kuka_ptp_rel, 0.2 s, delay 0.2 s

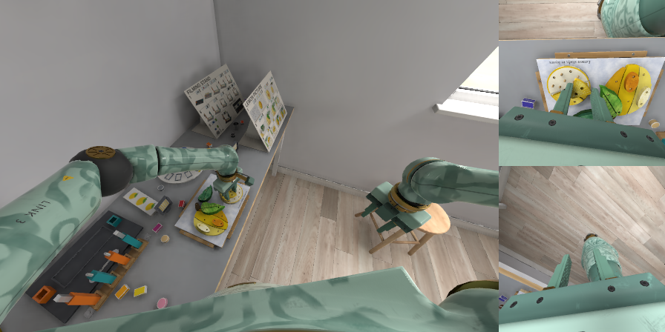R joints 47 96 -74 135 93 -79 -44, 249 -398 192, 0 -1 -100, -94 -34 1, 42. L joints 78 3 -113 65 107 -74 132, 469 16 78, -1 1 -100, -72 70 1, 34. Torso joints 435. Base. Head -8 50. Camera 113 -12 668, 64 -9 -77, -14 -99 0

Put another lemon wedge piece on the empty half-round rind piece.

L: PTP_REL {A1 -0.75, A2 -0.60, A3 -0.06, A4 -1.29, A5 -0.45, A6 0.34, A7 -0.32}
L: GRIP(20.7)
